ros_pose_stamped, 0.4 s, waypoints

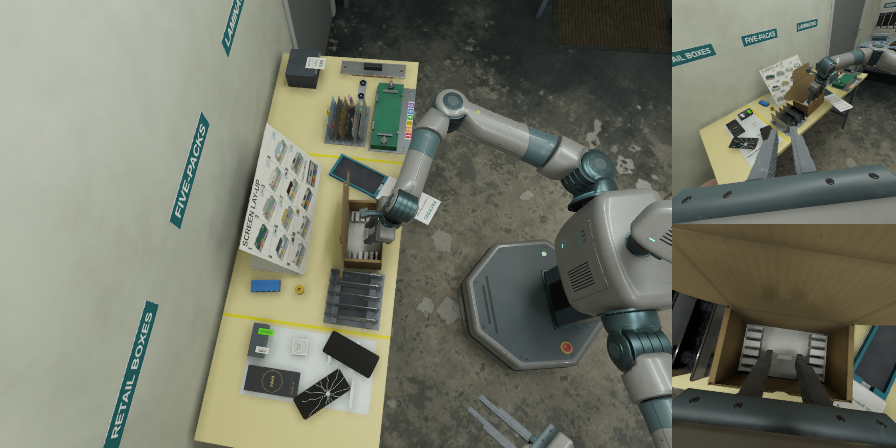R 699 -165 63, 34 -5 -94, -14 -99 0, 42. L 511 338 368, 56 -66 -50, -76 -65 0, 22. Base. Camera 734 263 1360, 5 -34 -94, -100 6 -7
right_pose: {position: {x: 0.6988, y: -0.1651, z: 0.0631}, orientation: {x: 0.982, y: -0.071, z: 0.174, w: 0.012}}
right_gripper: {position: 0.0421}
left_pose: {position: {x: 0.5111, y: 0.3378, z: 0.3676}, orientation: {x: 0.785, y: -0.365, z: 0.456, w: 0.209}}
left_gripper: {position: 0.0219}
base: {forward: 0.0000, left: 0.0000, turn_left: 0.000}

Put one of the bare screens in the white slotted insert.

right_pose: {position: {x: 0.6878, y: -0.1125, z: 0.1274}, orientation: {x: 0.980, y: -0.078, z: 0.181, w: 0.014}}
left_pose: {position: {x: 0.5113, y: 0.3380, z: 0.3675}, orientation: {x: 0.785, y: -0.365, z: 0.456, w: 0.209}}
base: {forward: -0.0001, left: 0.0000, turn_left: 0.000}
